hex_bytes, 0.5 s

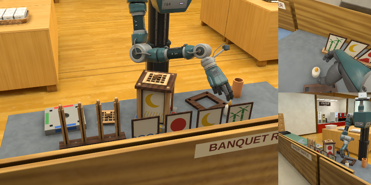R 395 683 1131, 41 91 4, 15 -2 -99, 62, tips 15 8 124, 24 85 126, 6 85 125, -10 40 66, -22 39 60. Base. Camera 800, 0 51 86, 100 0 0

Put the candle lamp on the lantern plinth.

75E780830657A85AA5597800800800800800800800800800800800800800800800800800800
